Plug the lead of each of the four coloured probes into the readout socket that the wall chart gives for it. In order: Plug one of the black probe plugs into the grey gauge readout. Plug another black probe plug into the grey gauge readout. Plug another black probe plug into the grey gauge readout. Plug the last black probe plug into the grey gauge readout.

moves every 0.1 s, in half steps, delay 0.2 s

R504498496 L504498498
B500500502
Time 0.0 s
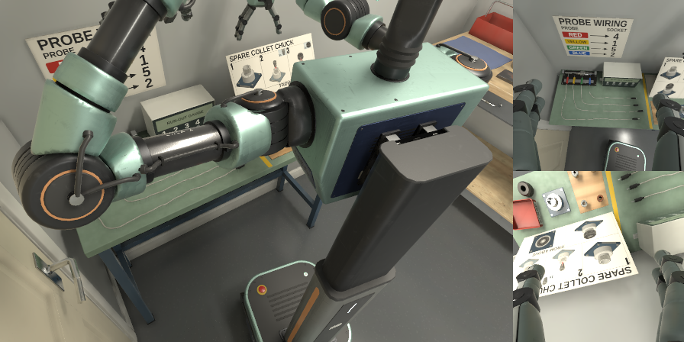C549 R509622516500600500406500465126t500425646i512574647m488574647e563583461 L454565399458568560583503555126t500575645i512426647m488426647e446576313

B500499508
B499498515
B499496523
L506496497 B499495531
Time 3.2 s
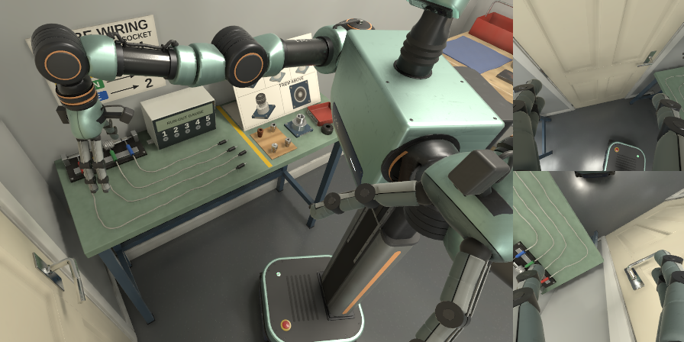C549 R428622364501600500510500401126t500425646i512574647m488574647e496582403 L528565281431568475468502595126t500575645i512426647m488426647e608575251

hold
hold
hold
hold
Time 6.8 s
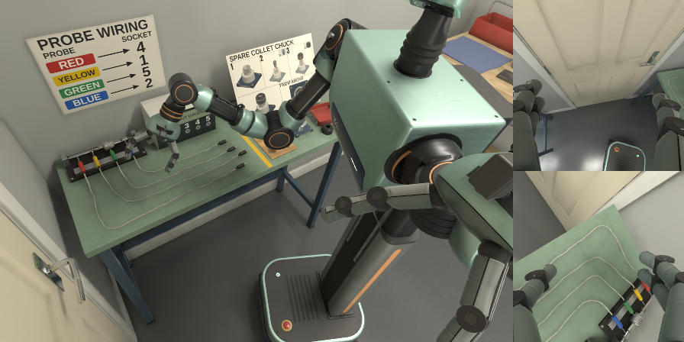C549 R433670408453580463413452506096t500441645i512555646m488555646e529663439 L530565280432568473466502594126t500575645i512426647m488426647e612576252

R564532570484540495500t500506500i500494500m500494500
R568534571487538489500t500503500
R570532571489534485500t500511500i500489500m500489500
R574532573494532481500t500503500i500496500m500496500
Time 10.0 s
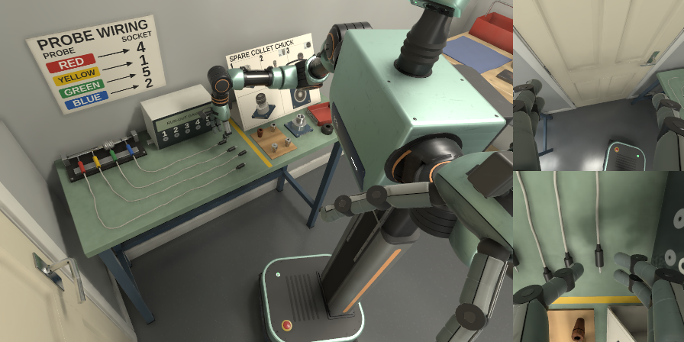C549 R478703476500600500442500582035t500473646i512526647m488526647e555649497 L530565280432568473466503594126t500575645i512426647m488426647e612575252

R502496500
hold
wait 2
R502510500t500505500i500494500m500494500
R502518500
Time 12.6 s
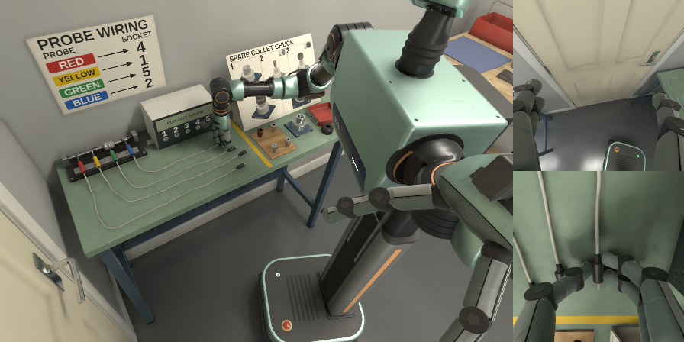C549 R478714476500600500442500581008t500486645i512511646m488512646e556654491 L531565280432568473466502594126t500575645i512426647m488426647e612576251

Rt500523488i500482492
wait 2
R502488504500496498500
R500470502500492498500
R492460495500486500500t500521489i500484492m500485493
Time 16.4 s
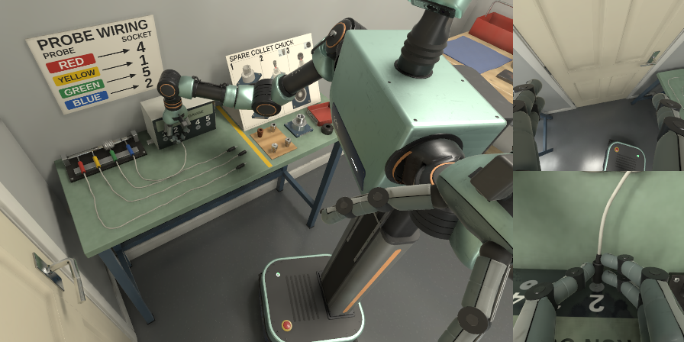C549 R439704468501600500421500438006t500487645i512511646m488511646e518652466 L531565280432568473466502594126t500575645i512426647m488426647e612576252

Rt500524487i500481491m500483492
R502498504
R499498508t500525486i500480490m500481491
R495496516502500502500
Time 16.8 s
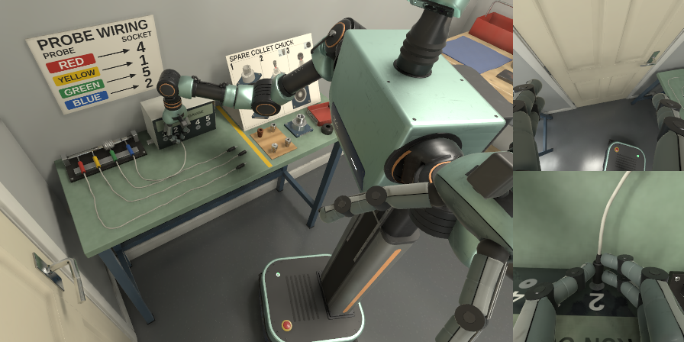C549 R439704469501600500421500438006t500488644i512511646m488511646e518652466 L530565280432568473466503594126t500575645i512426647m488426647e612576252

R490496521
R489494527
R487494531
R485494533
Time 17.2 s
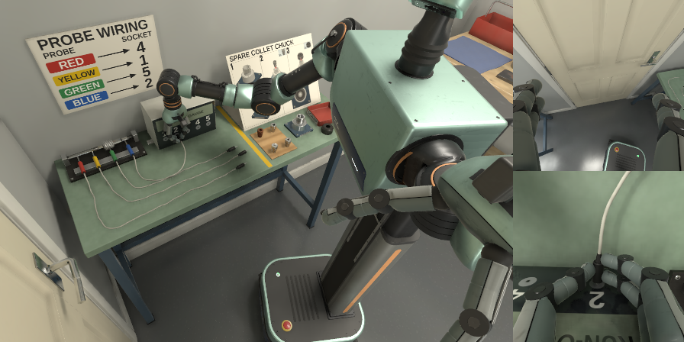C549 R438704469501600500421500438006t500488644i512511646m488510646e517652466 L531565279432568473465502594126t500575645i512426647m488426647e612576252

R485494531
R487496529500500502500
R492498521
R497500512
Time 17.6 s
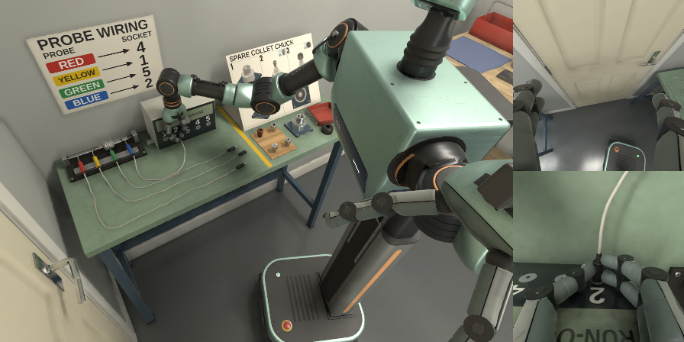C549 R438704470500600501422500438005t500488644i512511646m488510646e517651466 L531565278432568473466502594126t500575645i512426647m488426647e613575252

R500500504
R504500500
R504500500
R504500500
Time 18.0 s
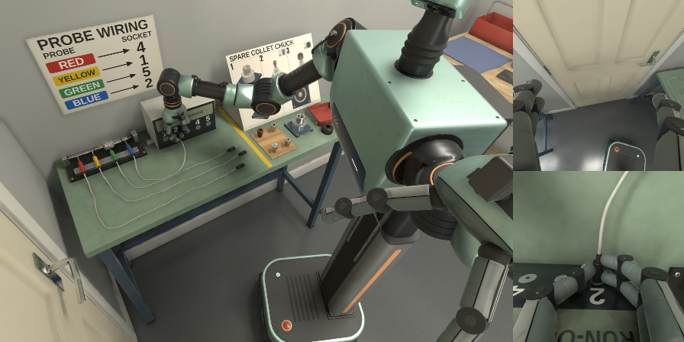C549 R438704470499600501422500438005t500488644i512511646m488510646e518652466 L530565280432568473466503594126t500575645i512426647m488426647e613575252

hold
Rt500522488i500483492m500483492
Rt500517491i500487494m500487494
hold
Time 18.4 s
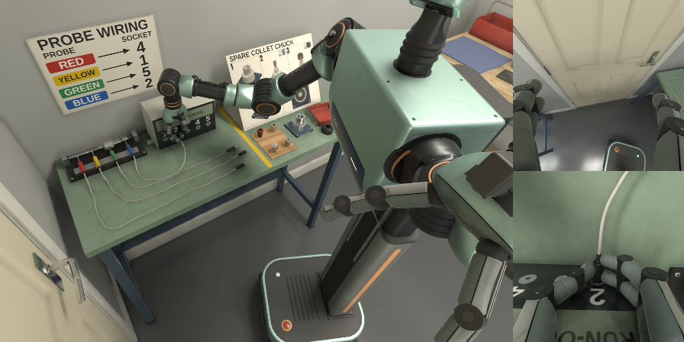C549 R438704470499600501422500438005t500488644i512510646m488510646e518652466 L530565280432568473466503594126t500575645i512426647m488426647e612576252

Rt500513494i500490496m500491496
Rt500504499i500497499m500497499
Rt500499500i500501500m500501500
Rt500498500i500502500m500502500
Rt500497500i500503500m500503500
Rt500496500i500505500m500505500
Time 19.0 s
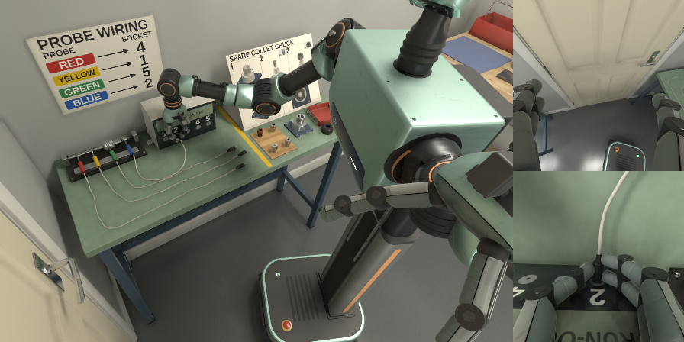C549 R438704470499600501422500438008t500486645i512511646m488511646e518652466 L530565280432568473466503594126t500575645i512426647m488426647e612576252

Rt500495500i500505500m500506500
Rt500497500i500504500
Ri500503500
hold
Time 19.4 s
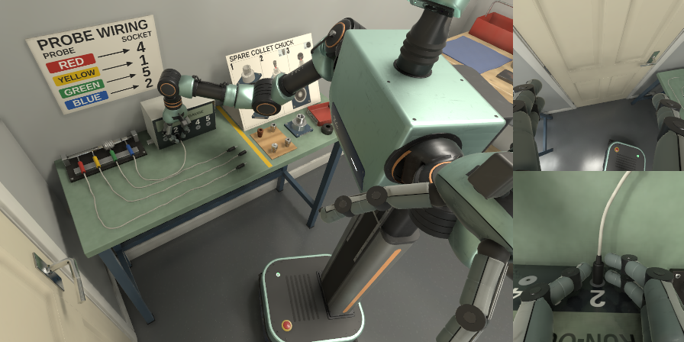C549 R438704470499600501422500438017t500482645i512516646m488516646e518652466 L530565280432568473466503594126t500575645i512426647m488426647e612576252

R502494500t500499500i500502500m500501500
R507480495
R511466487500502500500t500498500i500502500m500502500
R516464479500508500500
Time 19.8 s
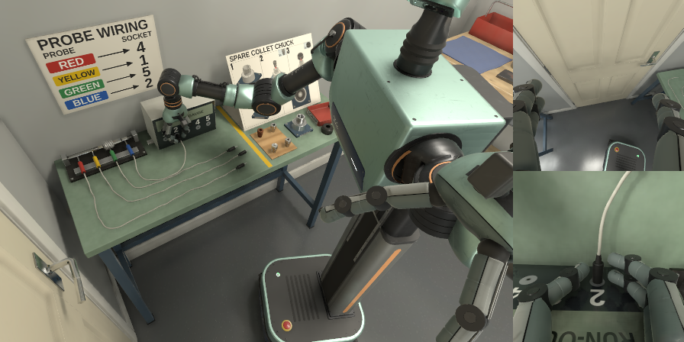C549 R439704470499600501422500438022t500480645i512519646m488519646e518652466 L530565280432568473466503594126t500575645i512426647m488426647e612576252

R521468472498514500500t500498500i500502500m500502500
R531476465498526498500
R540482464500538498500t500498500i500502500m500502500
R547492474500546500500
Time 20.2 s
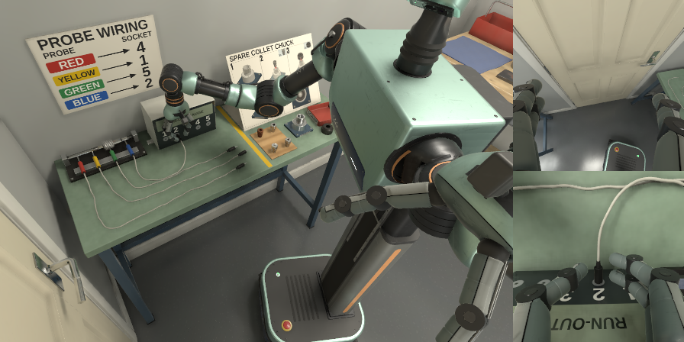C549 R442696464499600500417499444026t500478645i512521646m488521646e520654466 L530565280432568473466503594126t500575645i512426647m488426647e612576252

R549500489500552500500t500498500
R554506503498554498500
R555510511498552498500i500501500m500501500
R559512514498554500500
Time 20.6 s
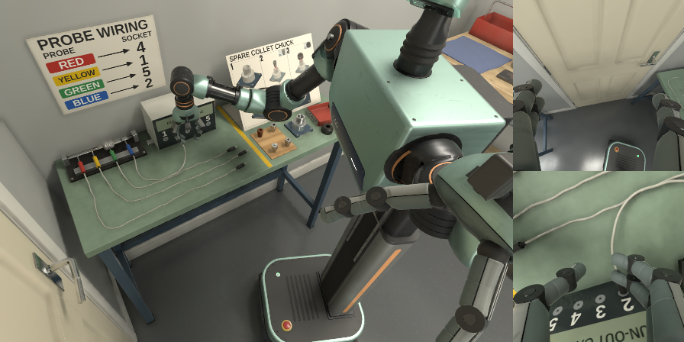C549 R452695460499600501403500477029t500476645i512523646m488522646e527658466 L530565280432568473466503594126t500575645i512426647m488426647e612576252

R557512513498552500500t500499500i500502500m500502500
R559512514500554500500i500501500
R555510511500552500500t500499500i500501500
R557510511498552498500i500501500
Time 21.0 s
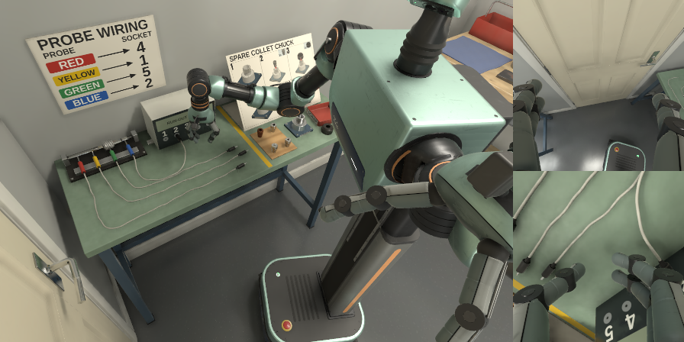C549 R464698462500600500401500517031t500475645i512524646m488524646e539660474 L530565280432568473466503594126t500575645i512426647m488426647e612576252

R555510513498552498500t500499500m500501500
R555510513500552500500i500501500
R553510511500548500500t500499500i500501500m500501500
R547508510498542500500
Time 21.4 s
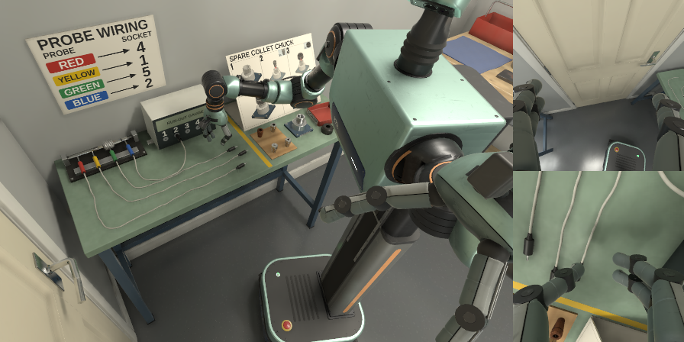C549 R476701465500600500416500554033t500474645i512525646m488525646e550658484 L530565280432568473466503594126t500575645i512426647m488426647e612575252

R537506508498534500500
R526504506498524498500
R518504504500516498500
R510502503500510500500
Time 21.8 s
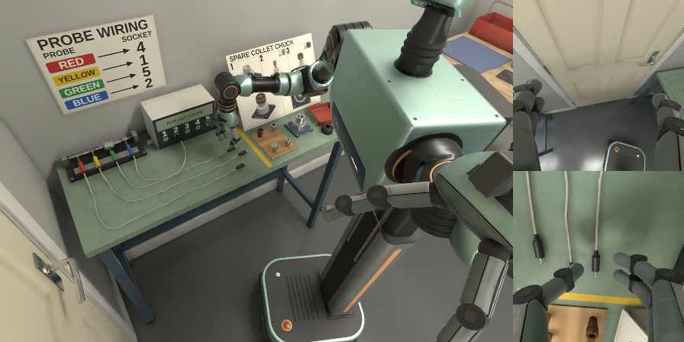C549 R485703467500600499434500575035t500474645i512526646m488525646e559652493 L531565280432568473466503594126t500575645i512426647m488426647e612575252

R506500503
R504498502500502500500
hold
hold
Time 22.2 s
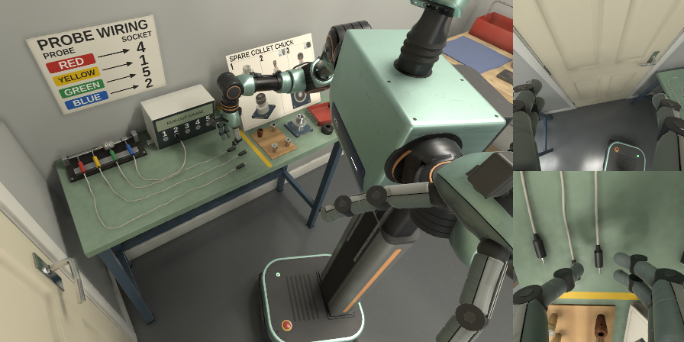C549 R487703467500600499439501580035t500474645i512526646m488525646e561650496 L530565280432568473466503594126t500575645i512426647m488426647e612575252

R502500500i500499500
R502508500t500504500i500495500m500496500
R502518500
R502522500t500504500i500495500m500496500
R502522500t500499500i500499500m500501500
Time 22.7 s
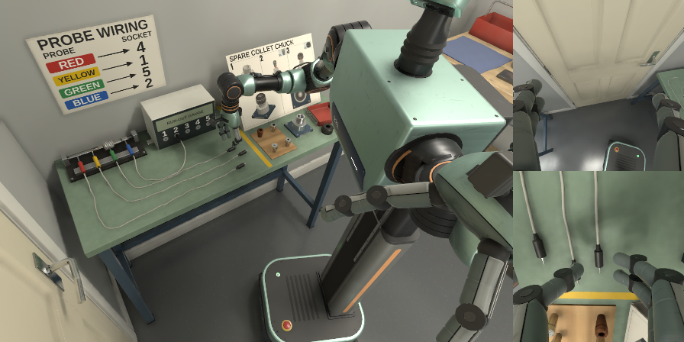C549 R487704467501600499440501580033t500474645i512524646m488525646e561651495 L530565280432568473466503594126t500575645i512426647m488426647e612575252

R500520500t500505499i500496499m500496499
R500520502502500502500t500502500i500499500m500498500
R502520500t500504499i500496499m500497499
R504522500t500510497i500491498m500492498
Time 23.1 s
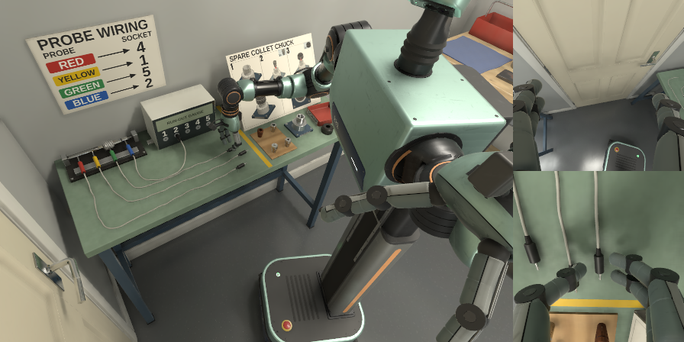C549 R487709467501600499440501580026t500478645i512520646m488522646e562653492 L530565280432568473466503594126t500575645i512426647m488426647e612575252

R504522500t500501500i500499500m500500501
R504520502t500504499i500497499m500497500
R504512500t500495502i500505501m500503501
Rt500500502i500499502m500499502
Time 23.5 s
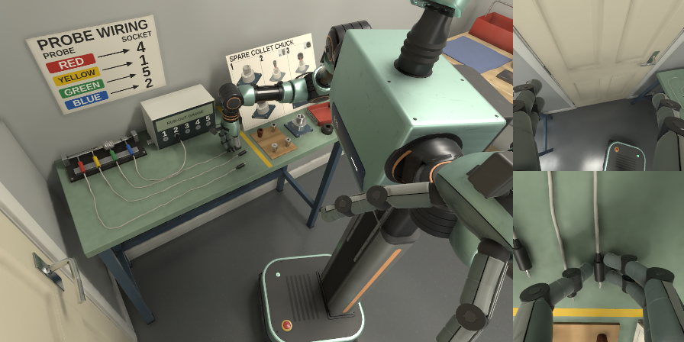C549 R487714467500600500440500580013t500485643i512514645m488516645e564656489 L530565280432568473466503594126t500575645i512426647m488426647e612575252

Rt500501502
R502508502i500498501m500498501
R502510502498500498500t500503501i500495500m500496500
Rt500504500m500495500
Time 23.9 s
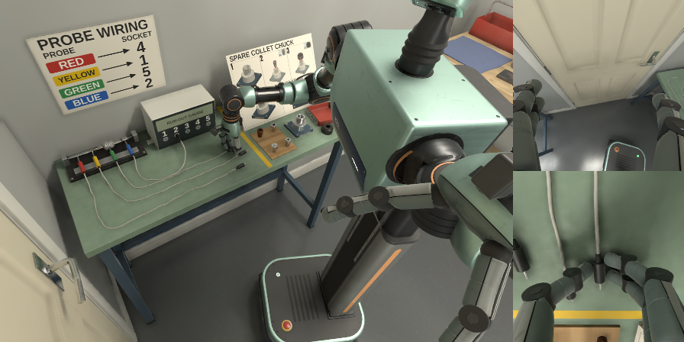C549 R488714467499600501439499580013t500485645i512515646m488517646e564656489 L531565280432568473466502594126t500575645i512426647m488426647e612575251

Rt500499500i500501500
Rt500504499i500496499m500497499
Rt500514494i500489496m500490496
Rt500523488i500482492m500484493
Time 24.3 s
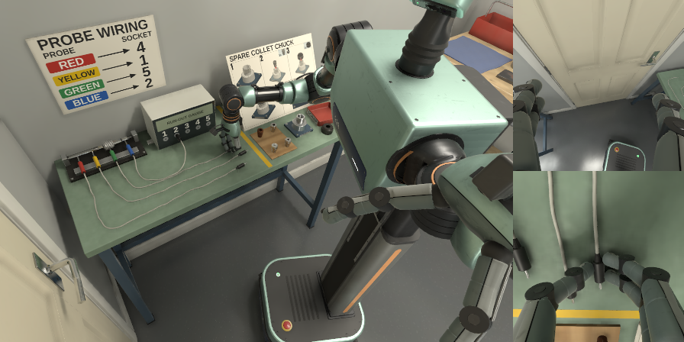C549 R488714467500600500439500579011t500486645i512513647m488514647e564656489 L531565280432568473466502594126t500575645i512426647m488426647e612576251

Rt500525487i500480491m500482492
hold
Rt500523488
hold
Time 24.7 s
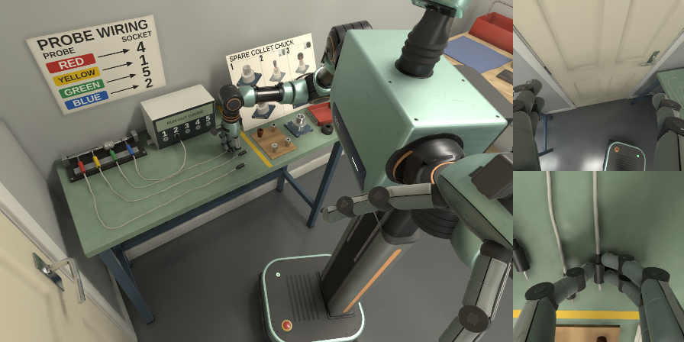C549 R488714467500600500439500579007t500488644i512511646m488512646e564656489 L531565280432568473466502594126t500575645i512426647m488426647e612576252

hold
R502488500500496500500
R502470500500492500500
R496460504500488500500t500520490i500482492m500484493
R491462507500482498500t500515493i500486494m500488495
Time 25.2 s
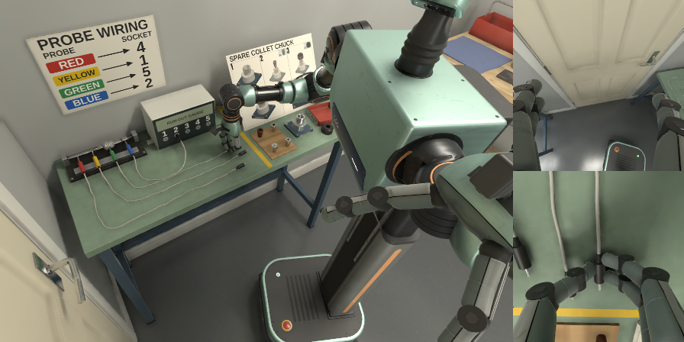C549 R488713467499600500438499578006t500489644i512512646m488513646e564656489 L530565280432568473466503594126t500575645i512426647m488426647e612576252

R489472505498472500500
R491482505498462500500
R491488507500452500500
R489490507500446500500
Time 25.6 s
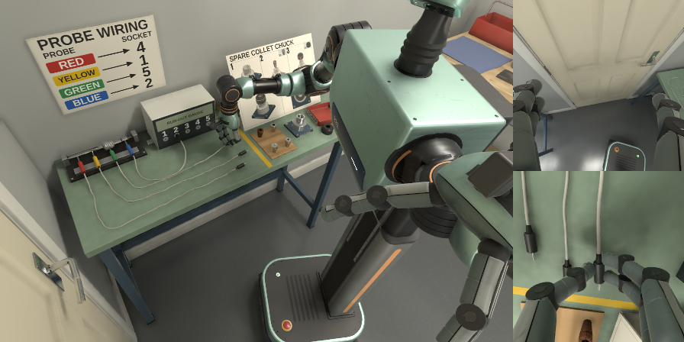C549 R486706468500600500425500567007t500488644i512512646m488513646e561652494 L530565280432568473466503594126t500575645i512426647m488426647e612575252

R487490509500446500500
R485490511500446500500
R485490511500446500500
R485490511500446500500
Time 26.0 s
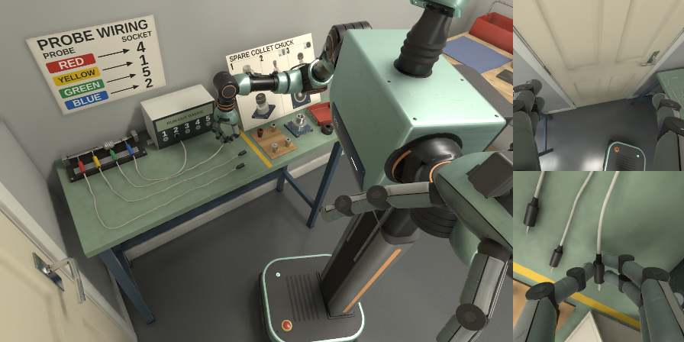C549 R483704470500600500406500533007t500488644i512512646m488513646e559651494 L530565280432568473466503594126t500575645i512426647m488426647e612575252

R487492511500446500500
R487492511500446502500
R489494511500448500500
R489496511500452500500
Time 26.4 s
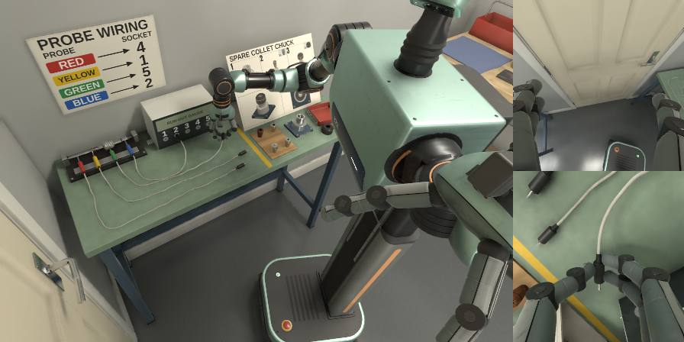C549 R479702472500600500400500492007t500488644i512512646m488513646e555651495 L530565280432568473466503594126t500575645i512426647m488426647e612575252

R487498513500462500500
R482500520500470500500
R477506530500474500500
R475512536500476502500
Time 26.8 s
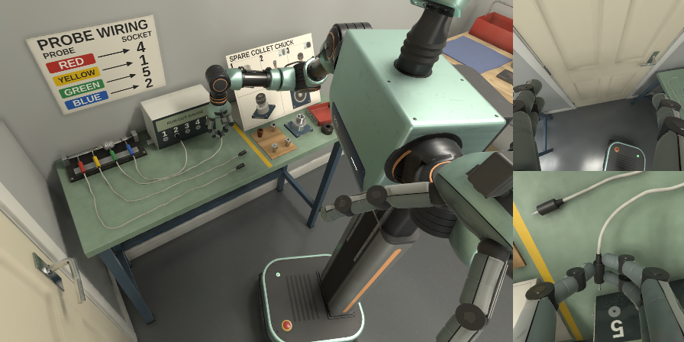C549 R476702475501600500408501461007t500488644i512512646m488513646e553650495 L530565280432568473466503594126t500575645i512426647m488426647e612575252

R481514532500480502500
R486510525500486500500
R495504514502492500500
hold
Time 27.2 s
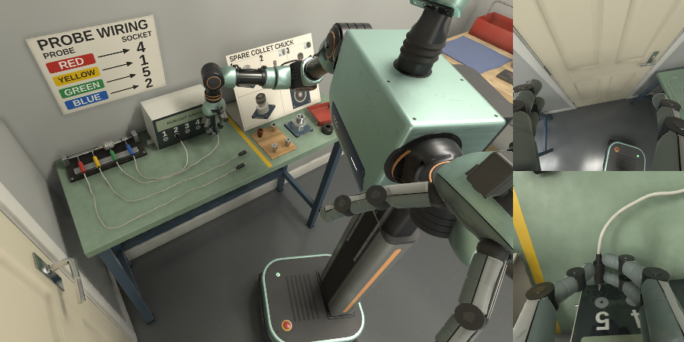C549 R471704482500600499416500446007t500488644i512512646m488513646e550649495 L530565280432568473466503594126t500575645i512426647m488426647e612575252

hold
R502498500
R500498502
R495498510
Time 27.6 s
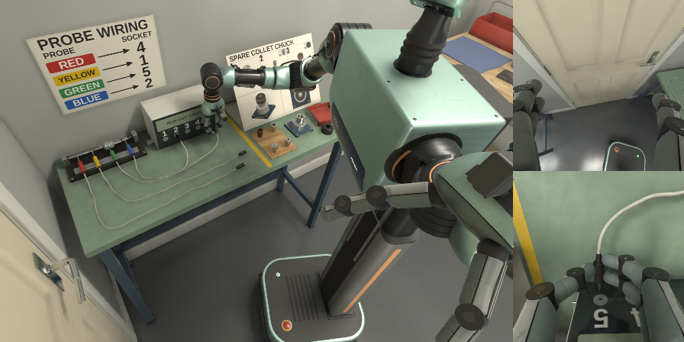C549 R471705483500600500417500444007t500488644i512512646m488513646e549649495 L530565280432568473466503594126t500575645i512426647m488426647e612575252

R490496517498498502500
R490496517
R493498515
R493498513
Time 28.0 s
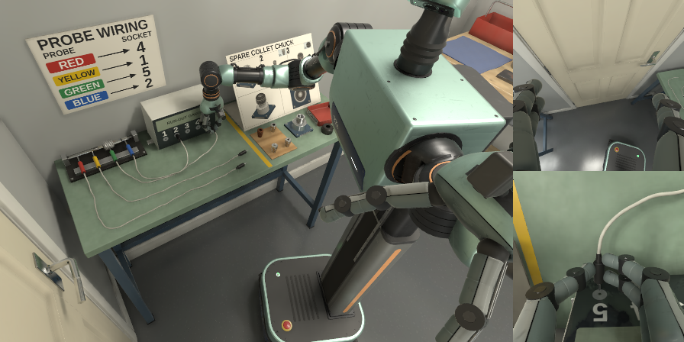C549 R469704485500600499417500444007t500488644i512512646m488513646e548649495 L530565280432568473466503594126t500575645i512426647m488426647e612575252

R495498514
Rt500516492i500484493m500487495
Rt500519491i500482492m500485494
R497498506t500521489i500480491m500483493
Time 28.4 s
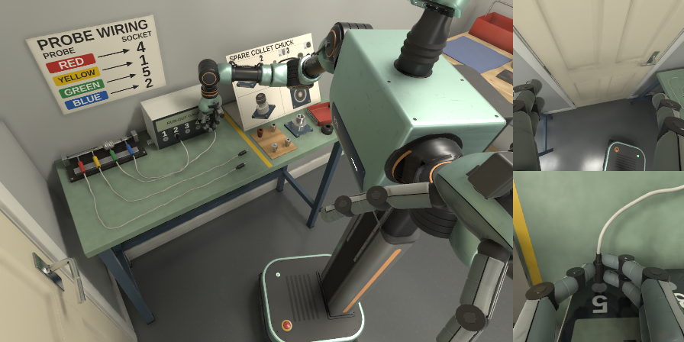C549 R468705487500600499417499444007t500488644i512512646m488513646e547648496 L530565280432568473466502594126t500575645i512426647m488426647e612575252

Rt500522488i500479490m500482492
Rt500523487m500482491
R497498512502496500500t500524487i500478489
R492496517504494500500m500481491
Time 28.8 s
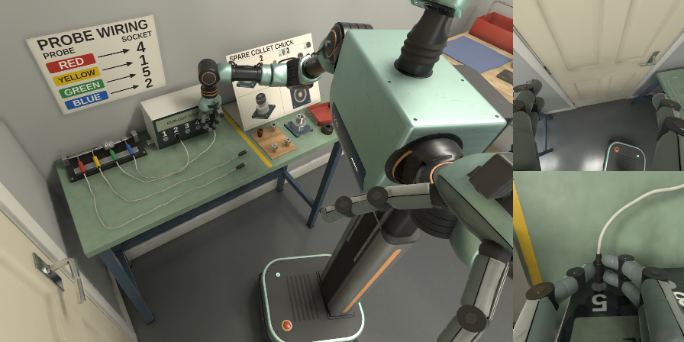C549 R467704487500600499417499444006t500488644i512512646m488512646e547648496 L530565280432568473466503594126t500575645i512426647m488426647e612575252

R490496521504496500500
R488496525
R487496529t500525486i500479490
R485496533
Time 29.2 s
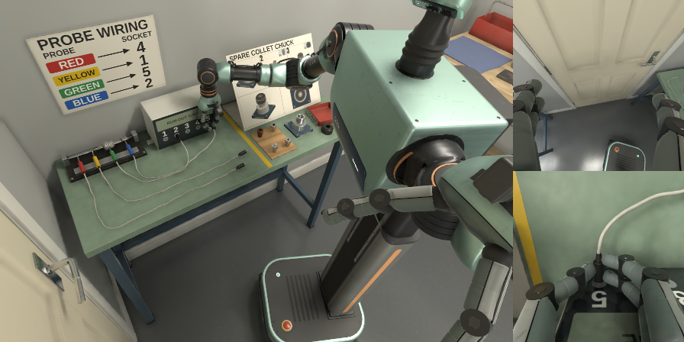C549 R467704488501600500419500441006t500488644i512512646m488512646e546648495 L531565279432568473466502594126t500575645i512426647m488426647e612575252

hold
R487496527
R495502514
R500504504
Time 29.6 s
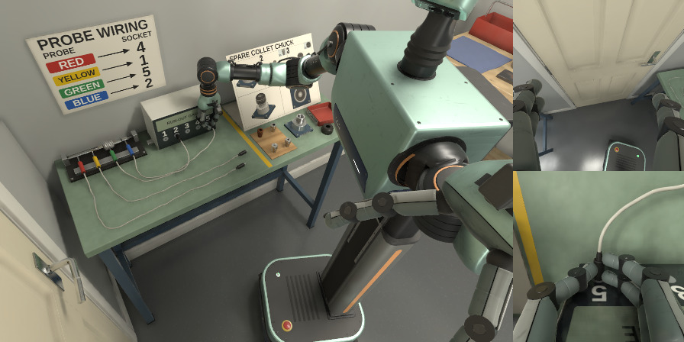C549 R466704489500600501420500441004t500490644i512513647m488511646e545647495 L531565279432568473466502594126t500575645i512426647m488426647e613575252

R502504498
R504504496
R504504496t500520489i500480491m500485493
Rt500516492i500483493m500488495
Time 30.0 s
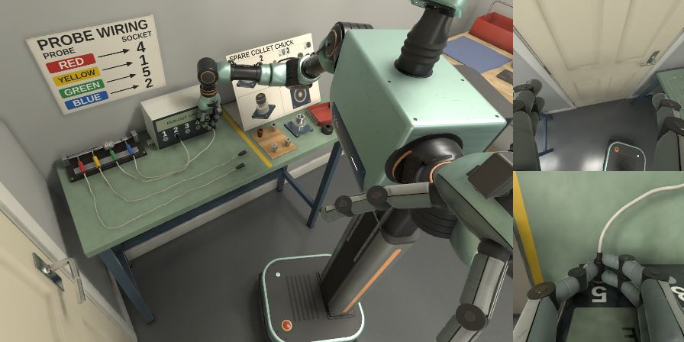C549 R466704489499600501419500441004t500490644i512513647m488511645e546648495 L530565280432568473466503594126t500575645i512426647m488426647e612575252

Rt500512494i500487494m500491496
Rt500509496i500490496m500494498
Rt500505498i500493497m500497499
Rt500502499i500498499m500499500
